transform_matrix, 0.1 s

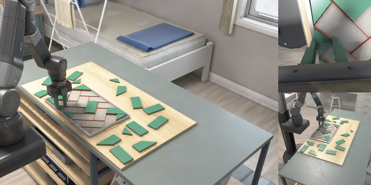R 367 76 43, 0 0 -100, 100 0 0, 33. Base. Camera -312 -1179 970, 59 62 -52, 73 -68 3
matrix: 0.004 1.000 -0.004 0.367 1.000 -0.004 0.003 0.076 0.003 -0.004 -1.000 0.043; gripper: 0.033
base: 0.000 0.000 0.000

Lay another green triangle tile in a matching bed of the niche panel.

matrix: 0.004 1.000 -0.003 0.368 1.000 -0.004 0.004 0.076 0.004 -0.003 -1.000 0.042; gripper: 0.048
